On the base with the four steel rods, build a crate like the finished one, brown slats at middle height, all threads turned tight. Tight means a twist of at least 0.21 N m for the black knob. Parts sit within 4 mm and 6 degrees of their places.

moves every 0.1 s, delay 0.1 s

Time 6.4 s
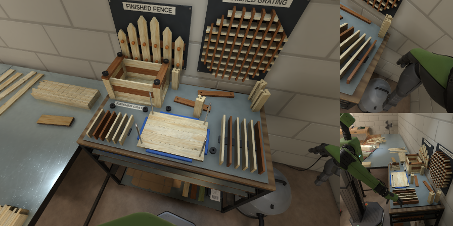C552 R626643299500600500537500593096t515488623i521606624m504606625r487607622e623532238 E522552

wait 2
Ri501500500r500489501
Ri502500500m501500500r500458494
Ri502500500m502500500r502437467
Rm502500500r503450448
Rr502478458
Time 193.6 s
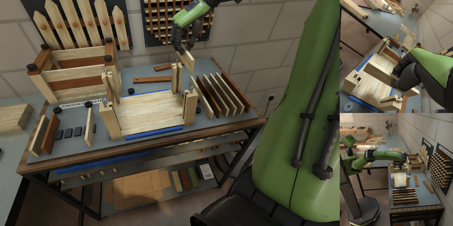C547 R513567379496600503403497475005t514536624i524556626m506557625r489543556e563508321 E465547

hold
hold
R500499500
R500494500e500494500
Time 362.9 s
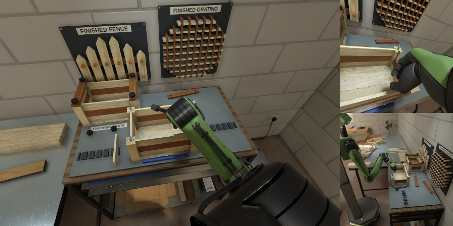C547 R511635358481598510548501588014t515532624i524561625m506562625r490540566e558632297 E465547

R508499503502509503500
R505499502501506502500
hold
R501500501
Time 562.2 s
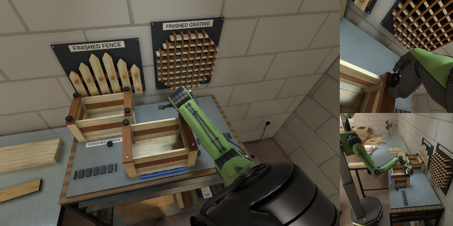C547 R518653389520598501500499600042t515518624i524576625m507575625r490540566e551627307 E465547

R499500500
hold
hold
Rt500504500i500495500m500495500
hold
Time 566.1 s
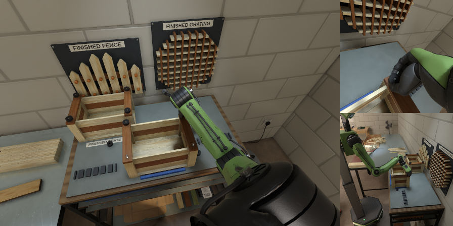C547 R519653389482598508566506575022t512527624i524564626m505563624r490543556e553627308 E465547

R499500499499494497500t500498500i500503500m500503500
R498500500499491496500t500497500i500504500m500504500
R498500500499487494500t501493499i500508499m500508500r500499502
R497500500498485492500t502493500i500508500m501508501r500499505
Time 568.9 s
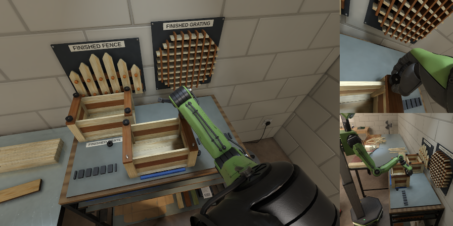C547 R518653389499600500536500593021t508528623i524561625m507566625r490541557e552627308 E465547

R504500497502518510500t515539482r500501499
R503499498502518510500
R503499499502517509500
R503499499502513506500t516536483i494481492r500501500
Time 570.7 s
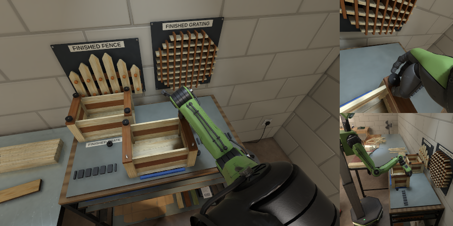C547 R518653389483598507563505577043t510518623i528575625m504577625r490542559e552627308 E465547

Rt504498501i496503500r500499505
Ri498500500m501500500r500499505
Rr500499504
Rt501500500
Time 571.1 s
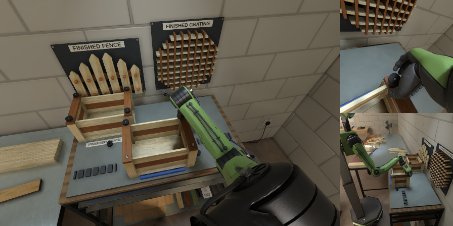C547 R518653389483598507563505577047t514516624i524578625m506578625r490541565e552627308 E465547

hold
hold
R500496500
R500492500
R500489500
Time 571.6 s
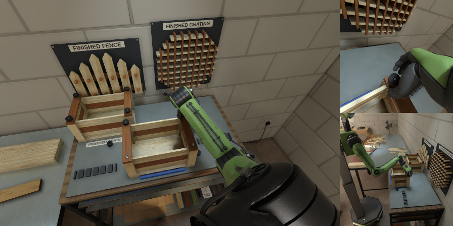C547 R518652389483598507563505577047t515516624i524578625m506578625r490540566e552627308 E465547

R500487500500500499500
R501481500500501499500
R504477500500503498500
R516482502498507497500
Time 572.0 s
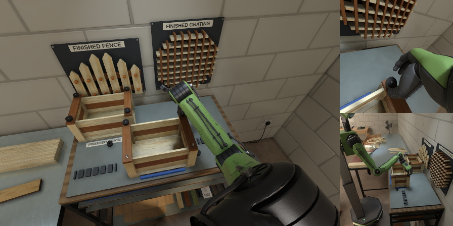C547 R519644389485599508565504576047t515516624i524578625m506578625r490540566e552624311 E465547

R528493504497512496500
R533500504497514496500
R531502503497513496500
R523502501498510497500
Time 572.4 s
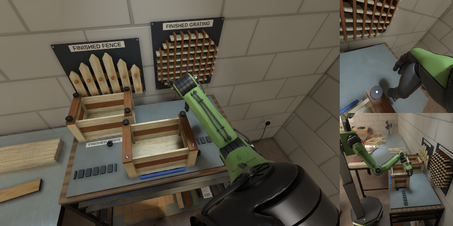C547 R531643391492600505578503563047t515516624i524578625m506578625r490540566e556620315 E465547

R516501500499507498500
R508500500
hold
R501500500
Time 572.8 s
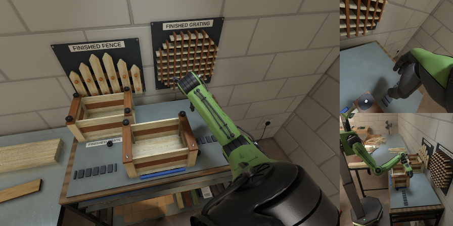C547 R536643391494600505582502558047t515516624i524578625m506578625r490540566e557619315 E465547

hold
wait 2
B500500502
B500500509
B500500520
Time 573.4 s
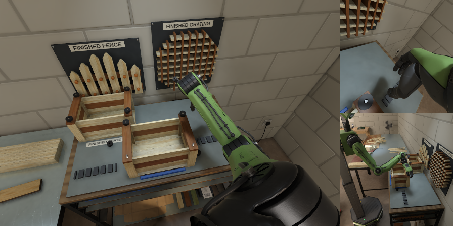C547 R536643391494600505582502558047t515516624i524578625m506578625r490540566e557619315 E465547

B500500531
R498499500 B500500540
B500500549
B500500557
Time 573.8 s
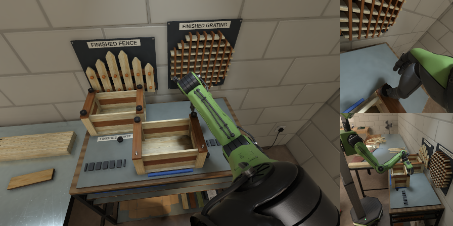C547 R536643391494600505582502558047t515516624i524578625m506578625r490540566e557619315 E465547

R499500499 B500500565
B500500570
B500500575
B500500578
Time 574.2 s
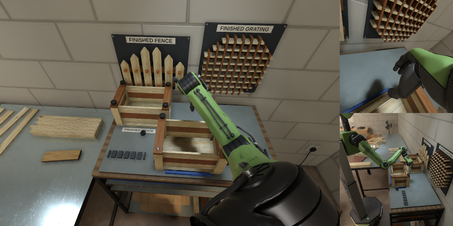C547 R535643391494600505581502558047t515516624i524578625m506578625r490540566e557619315 E465547

B500500580
B500500581
B500500582
R499500500 B500500580
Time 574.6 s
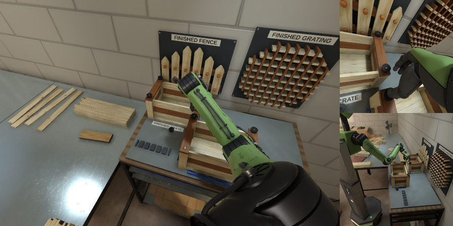C547 R535643391494600505582502558047t515516624i524578625m506578625r490540566e557619315 E465547

B500500575
B500500571
B500500566
B500500558
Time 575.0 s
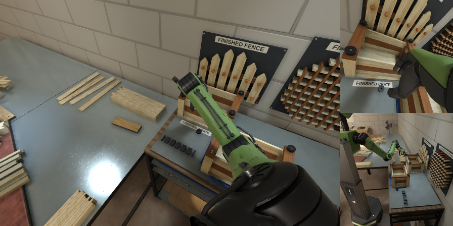C547 R535643391494600505581502558047t515516624i524578625m506578625r490540566e557619315 E465547

B500500550
R501500500 B500500542
B500500532
B500500522
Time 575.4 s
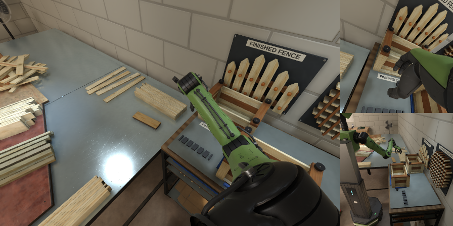C547 R536643391494600505582502558047t515516624i524578625m506578625r490540566e558619315 E465547

B500500512
R501499499
hold
R501500500
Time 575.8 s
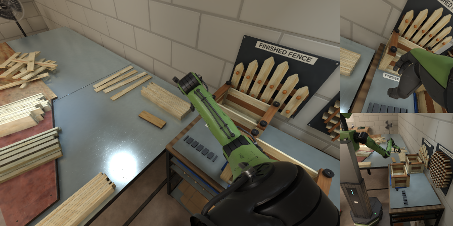C547 R536643391494600505582502558047t515516624i524578625m506578625r490540566e558619315 E465547

hold
hold
hold
R506507500499502500500
R513515500499505499500
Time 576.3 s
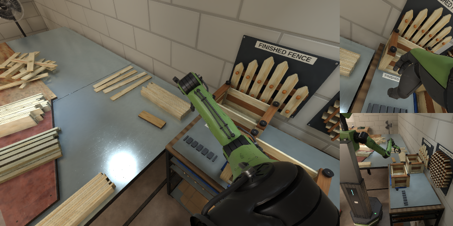C547 R536644391494600505582502558047t515516624i524578625m506578625r490540566e558619315 E465547

R522523500499509498500
R529529499498512498500
R535534497498513497500
R539536494498514496500
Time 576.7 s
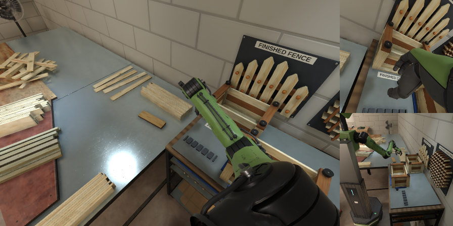C547 R546654391497600503589501545047t515516624i524578625m506578625r490540566e561620313 E465547

R542535492498514496500
R543532490499514495500
R543532488500513495500
R541531487500512496500
